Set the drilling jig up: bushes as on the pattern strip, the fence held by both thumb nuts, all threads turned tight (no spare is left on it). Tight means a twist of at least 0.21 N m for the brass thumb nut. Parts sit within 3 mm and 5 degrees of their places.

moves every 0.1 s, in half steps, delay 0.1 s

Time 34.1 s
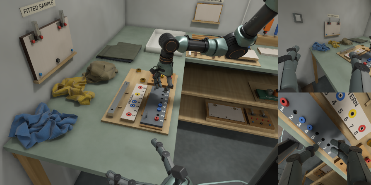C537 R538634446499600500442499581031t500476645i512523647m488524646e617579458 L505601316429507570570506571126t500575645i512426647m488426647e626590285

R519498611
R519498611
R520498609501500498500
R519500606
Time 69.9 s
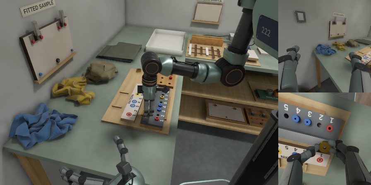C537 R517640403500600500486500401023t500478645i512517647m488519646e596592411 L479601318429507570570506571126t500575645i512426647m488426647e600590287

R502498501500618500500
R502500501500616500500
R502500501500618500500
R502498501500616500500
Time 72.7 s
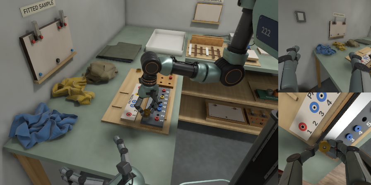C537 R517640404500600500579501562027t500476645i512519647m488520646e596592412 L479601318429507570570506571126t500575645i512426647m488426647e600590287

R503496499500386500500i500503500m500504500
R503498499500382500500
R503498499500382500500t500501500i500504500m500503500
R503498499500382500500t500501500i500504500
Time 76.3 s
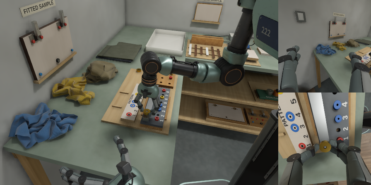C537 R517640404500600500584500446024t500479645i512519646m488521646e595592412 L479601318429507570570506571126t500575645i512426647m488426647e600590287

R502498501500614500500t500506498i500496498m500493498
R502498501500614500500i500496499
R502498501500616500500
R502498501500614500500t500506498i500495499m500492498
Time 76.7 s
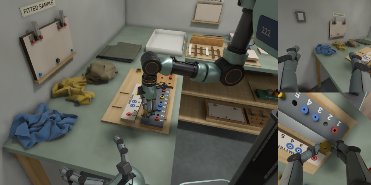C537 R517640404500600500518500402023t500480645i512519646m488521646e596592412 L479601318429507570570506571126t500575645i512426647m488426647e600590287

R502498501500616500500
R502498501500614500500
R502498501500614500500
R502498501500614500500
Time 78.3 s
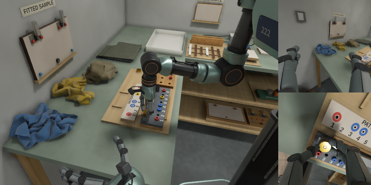C537 R517640403500600500494500600023t500479645i512518646m488520646e596592411 L479601318429507570570506571126t500575645i512426647m488426647e600590287

R502498501500616500500
R502498501500616500500
R502498501500616500500
R502498501500616500500
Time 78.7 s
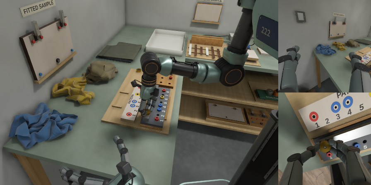C537 R517640403500600500570500572023t500479645i512518646m488520646e595592411 L479601318429507570570506571126t500575645i512426647m488426647e600590287

R502498501500606500500
R502498501500570500500
hold
hold
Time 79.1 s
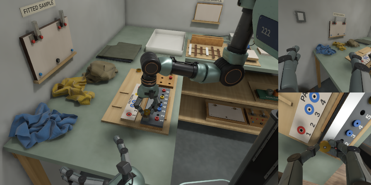C537 R517640404500600500596500529023t500479645i512518646m488520646e595592411 L479601318429507570570506571126t500575645i512426647m488426647e600590287

hold
R503498499500496500500t500504499i500498499m500497499
R503496499500484500500t500499500i500499500m500499500
R503496499499446502500t500498500i500502500m500502500
R503494499499408502500t500497500i500503500m500503500
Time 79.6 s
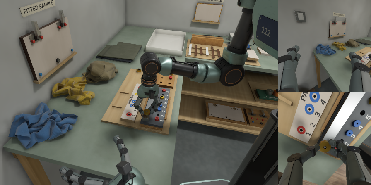C537 R517640404500600500593500538024t500478645i512519646m488520646e595592411 L479601318429507570570506571126t500575645i512426647m488426647e600590287

R503494499500388500500i500503500m500503500
R503496499500384500500
R503500499500382500500
R502500501500384500500
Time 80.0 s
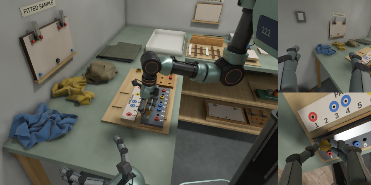C537 R517639403500600499538501592030t500476645i512522646m488523646e595592411 L479601318429507570570506571126t500575645i512426647m488426647e600590287

R503498499500384500500t500499500i500502500m500501500
R504498500500384500500i500503500
R504498500500384500500m500501500
R503498502500386500500t500499500
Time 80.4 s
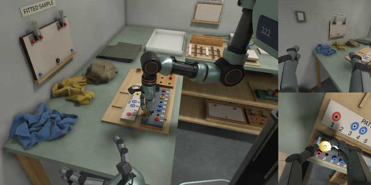C537 R517640403500600500457500590032t500475645i512524646m488524646e595592411 L479601318429507570570506571126t500575645i512426647m488426647e600590287

R502498501500384500500
R503498502500382500500
R502498501500384500500
R501498503500382500500
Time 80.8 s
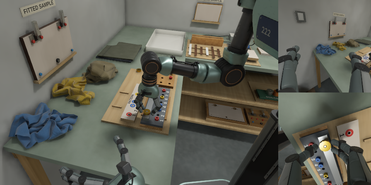C537 R517639403500600500405500530033t500474645i512525646m488524646e596592411 L479601318429507570570506571126t500575645i512426647m488426647e600590287

R501500503500382500500
R502500504500384500500
R502498501500384500500
R502498501500386500500
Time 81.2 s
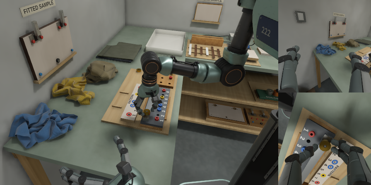C537 R517640404500600501414500449033t500474645i512525646m488524646e596592411 L479601318429507570570506571126t500575645i512426647m488426647e600590287

R502498501500386500500
R502498501500384500500
R500498500500382500500
R500498500500382500500
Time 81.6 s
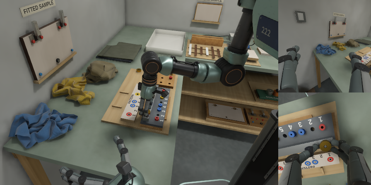C537 R517640404500600500480500402033t500474645i512525646m488524646e596592411 L479601318429507570570506571126t500575645i512426647m488426647e600590287

R500500500500386500500
R500500500500382500500
R500502500500382500500
R500500500500384500500
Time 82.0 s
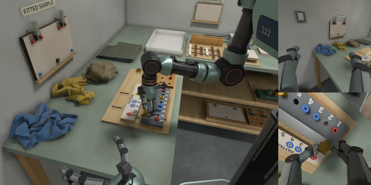C537 R517640404500600500559500419033t500474645i512525646m488524646e595592411 L479601318429507570570506571126t500575645i512426647m488426647e600590287

R500500500500384500500
R500500500500390500500
R502500501500428500500
R503498499500470500500
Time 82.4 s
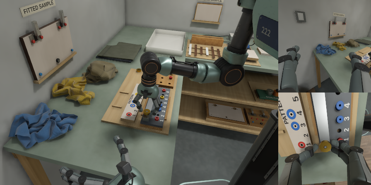C537 R516640404500600500599500483033t500474645i512525646m488524646e595592411 L479601318429507570570506571126t500575645i512426647m488426647e600590287

hold
hold
R502498501500506500500t500503500i500496500m500496500
R502498501499512502500t500504500
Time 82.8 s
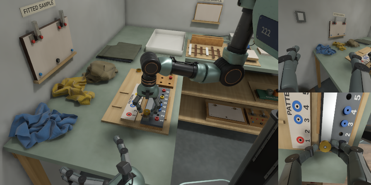C537 R517640404500600500599500489033t500474645i512525646m488524646e595592411 L479601318429507570570506571126t500575645i512426647m488426647e600590287

R502498501499520502500i500496500m500496500
R502500501500532500500t500504500i500496500m500496500
R502500501500564500500t500501500i500499500m500499500
R502498501500596500500t500504499i500497499m500496499
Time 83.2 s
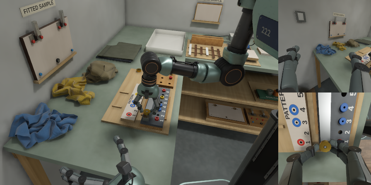C537 R517640404500600500595500470025t500478645i512520646m488521647e595592412 L479601318429507570570506571126t500575645i512426647m488426647e600590287

R503498502500610500500t500507498i500495499m500493498
R502498501500614500500t500505498i500496499m500495498
R502498501500614500500i500496499m500495499
R502498501500614500500t500504499
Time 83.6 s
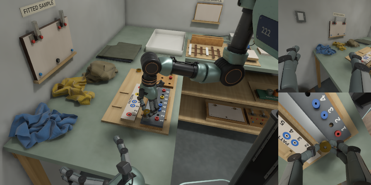C537 R517640404500600500547500412023t500480645i512520646m488520646e596592411 L479601318429507570570506571126t500575645i512426647m488426647e600590287

R502498501500616500500t500505499m500495499
R502498501500616500500t500506499i500495499m500494499
R502498501500612500500t500507498i500494498m500493498
R502498501500614500500
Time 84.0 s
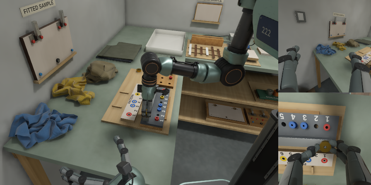C537 R517640404500600500467500406023t500480645i512519646m488520647e596592411 L479601318429507570570506571126t500575645i512426647m488426647e600590287

R502498501500614500500
R502498501500612500500
R502498501500612500500
R502498501500614500500
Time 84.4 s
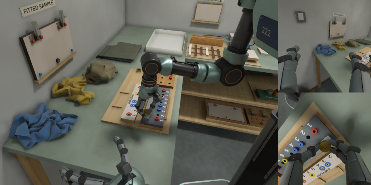C537 R517640404501600500409500459023t500480645i512519646m488520646e596592411 L479601318429507570570506571126t500575645i512426647m488426647e600590287

R502496501502614501500
R502496501502614501500
R502498501500616500500
R502498501500616500500
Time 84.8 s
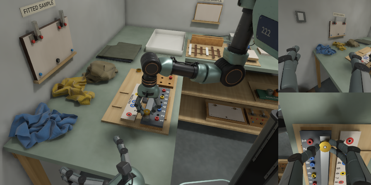C537 R517640403500600500408500538023t500480645i512519646m488519646e596592411 L479601318429507570570505571126t500575645i512426647m488426647e600590287

R502496501500616500500
R502496501500614500500
R502498501500612500500
R502498501500614500500
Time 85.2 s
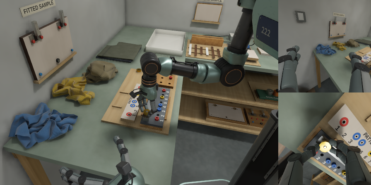C537 R517640403501600500466501594023t500479645i512519646m488519646e595592411 L479601318429507570570505571126t500575645i512426647m488426647e600590287

R502496501500614500500
R502496501502616501500
R502496501502616501500
R502496501500614500500
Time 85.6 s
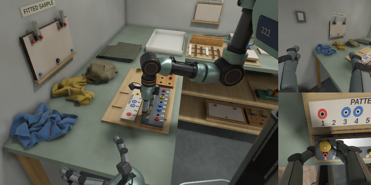C537 R517640403500600500545500590023t500479645i512519646m488519646e595592411 L479601318429507570570506571126t500575645i512426647m488426647e600590287

R502496501499614502500
R502496501500606500500
R502496501500568500500
R502496501500528500500
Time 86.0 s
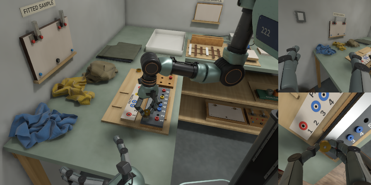C537 R517640404500600499594500534023t500479645i512519646m488519646e595592411 L479601318429507570570506571126t500575645i512426647m488426647e600590287

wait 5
R502494501
hold
hold
R502494501500494500500t500506498i500496499m500495499
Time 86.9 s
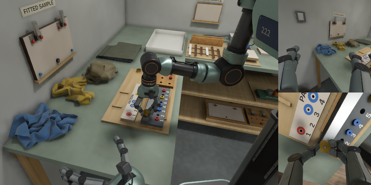C537 R517640404500600499596500528023t500479645i512519646m488519646e595592412 L479601318429507570570506571126t500575645i512426647m488426647e600590287

R502494501500482500500t500502500i500499500m500498500
R502492501500446500500t500499500i500501500m500501500
R503492499500408500500t500498500i500502500m500502500
R503494499500388500500t500497500i500503500m500503500
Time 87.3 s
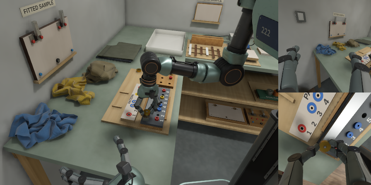C537 R517640404500600499585500553025t500478646i512520646m488521647e595592411 L479601318429507570570506571126t500575645i512426647m488426647e600590287

R503496499500386500500t500497500i500504500m500503500
R503498499500384500500
R503498499500382500500
R504500500500382500500t500499500
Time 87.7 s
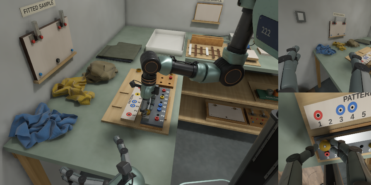C537 R517639403500600500520500598032t500475646i512523646m488524647e595592411 L479601318429507570570506571126t500575645i512426647m488426647e600590287

R504500500500382500500i500501500m500501499
R504498500500384500500
R504498500500384500500i500501500
R503498502498384499500
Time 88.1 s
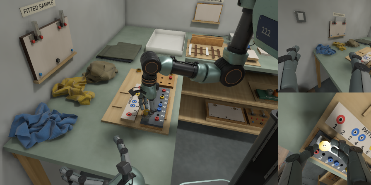C537 R517639403500600500440500580033t500474646i512524646m488525646e595592411 L479601318429507570570506571126t500575645i512426647m488426647e600590287

R502500501498382499500
R501498503500382500500
R502498501500382500500
R503498502500384500500
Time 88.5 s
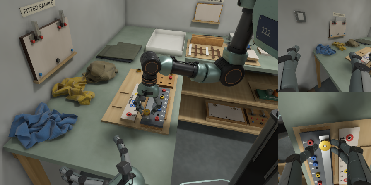C537 R517639404500600500400500510034t500474646i512525646m488525646e595592411 L479601318429507570570506571126t500575645i512426647m488426647e600590287

R502498501500382500500
R501498503500384500500
R501498503500384500500
R501500503500382500500
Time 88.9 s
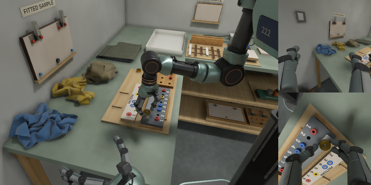C537 R517639404500600501426501432034t500474646i512525646m488525646e595592411 L479601318429507570570506571126t500575645i512426647m488426647e600590287

R502500501500386500500
R500498500500386500500
R500498500500384500500
R500498500500384500500
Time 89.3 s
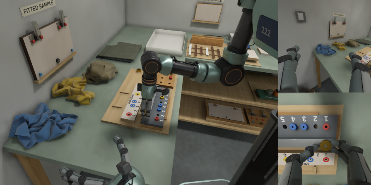C537 R517639404500600501500501400034t500474646i512525646m488525646e595592411 L479601318429507570570506571126t500575645i512426647m488426647e600590287

R500500500500382500500
R500500500500382500500
R500502500500384500500
R501500498500382500500
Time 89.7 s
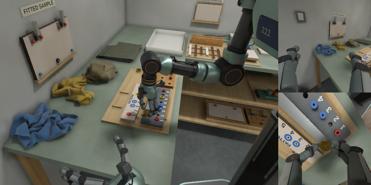C537 R516640404500600500574500433034t500474646i512525646m488525646e595592411 L479601318429507570570506571126t500575645i512426647m488426647e600590287

R503500499500390500500
R503498499500430500500
R502498501500472500500
hold
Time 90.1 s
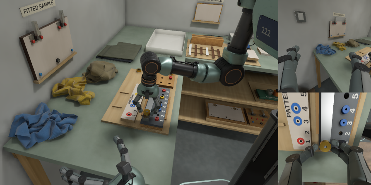C537 R517640404500600500599500489034t500474646i512525646m488525646e595592411 L479601318429507570570506571126t500575645i512426647m488426647e600590287

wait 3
R502500501
hold
hold
R503500499
hold
hold
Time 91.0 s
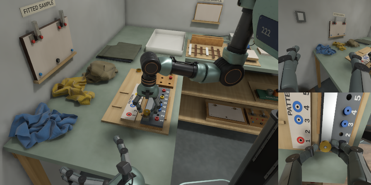C537 R516640404500600500599500489034t500474646i512525646m488525646e595592411 L479601318429507570570506571126t500575645i512426647m488426647e600590287

R502498501500504500500t500505500i500495500m500496500
R502498501500510500500
R502498501500520500500t500505500m500496500
R502498501499534502500t500503500i500497500m500496500
